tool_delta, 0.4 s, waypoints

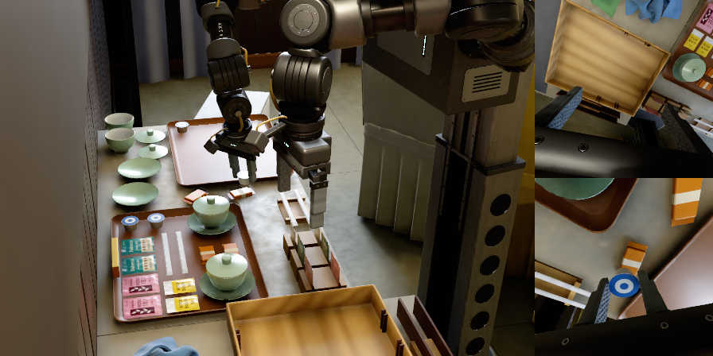R -58 882 1592, 10 98 14, -83 0 56, 38. L 51 604 1003, 0 100 0, -39 0 92, 110. Base. Camera 949, 0 49 87, 100 0 0

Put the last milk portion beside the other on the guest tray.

R414618513500500500497 L500500500500500500500
